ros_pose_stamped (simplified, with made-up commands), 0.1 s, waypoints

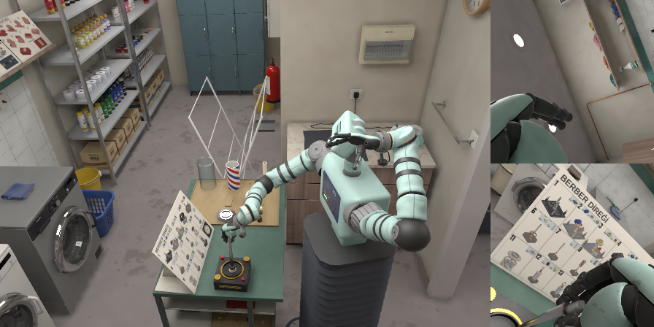R 483 -65 1113, 0 0 -100, 85 -53 0, 5, tips 10 31 105, 20 51 106, 5 46 104. L 153 258 1711, 81 55 -21, -58 69 -44, 81, tips 13 10 103, 18 -89 104, 3 -90 105. Base. Camera 548 1127 2340, -11 -81 -57, -98 17 -6
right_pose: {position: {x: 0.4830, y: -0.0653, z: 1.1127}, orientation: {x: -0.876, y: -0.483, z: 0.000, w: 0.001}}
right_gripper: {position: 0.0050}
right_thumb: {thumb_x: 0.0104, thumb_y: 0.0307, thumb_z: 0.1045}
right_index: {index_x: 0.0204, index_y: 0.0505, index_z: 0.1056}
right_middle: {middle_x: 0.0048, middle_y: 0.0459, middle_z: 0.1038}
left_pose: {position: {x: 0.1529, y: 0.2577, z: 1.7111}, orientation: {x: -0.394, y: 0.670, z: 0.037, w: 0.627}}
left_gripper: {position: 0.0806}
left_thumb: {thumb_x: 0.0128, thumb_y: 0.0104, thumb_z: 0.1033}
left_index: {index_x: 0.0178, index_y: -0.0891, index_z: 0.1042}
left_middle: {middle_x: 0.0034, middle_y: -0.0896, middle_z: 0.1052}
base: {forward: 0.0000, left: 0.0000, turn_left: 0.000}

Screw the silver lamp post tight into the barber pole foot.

right_pose: {position: {x: 0.4848, y: -0.0645, z: 1.1129}, orientation: {x: -0.875, y: -0.484, z: 0.001, w: -0.001}}
right_gripper: {position: 0.0000}
right_thumb: {thumb_x: 0.0185, thumb_y: 0.0509, thumb_z: 0.0964}
right_index: {index_x: 0.0178, index_y: 0.0383, index_z: 0.1008}
right_middle: {middle_x: 0.0052, middle_y: 0.0428, middle_z: 0.1026}
left_pose: {position: {x: 0.1541, y: 0.2582, z: 1.7109}, orientation: {x: -0.392, y: 0.673, z: 0.038, w: 0.626}}
left_thumb: {thumb_x: 0.0127, thumb_y: 0.0103, thumb_z: 0.1033}
left_index: {index_x: 0.0178, index_y: -0.0890, index_z: 0.1043}
base: {forward: 0.0001, left: 0.0002, turn_left: 0.000}
